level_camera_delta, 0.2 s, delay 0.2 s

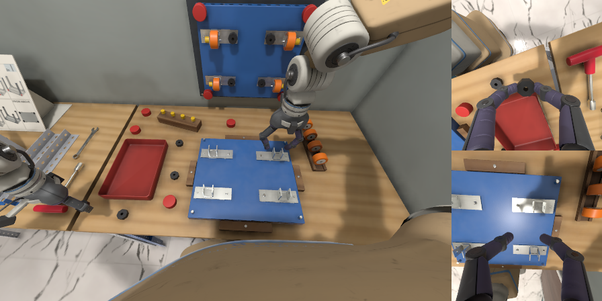R 162 407 307, 0 100 0, 100 0 -4, 45, tips 0 -31 146, 0 30 146. L -413 470 143, -1 100 0, -94 -1 35, 22, tips 0 18 145, 0 -20 146. Base. Camera 555, 0 81 58, 100 0 0

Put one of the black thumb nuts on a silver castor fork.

R500500500500500500501t500500500i500501500 L500500500500500500485t500460472i500557453 B504485447
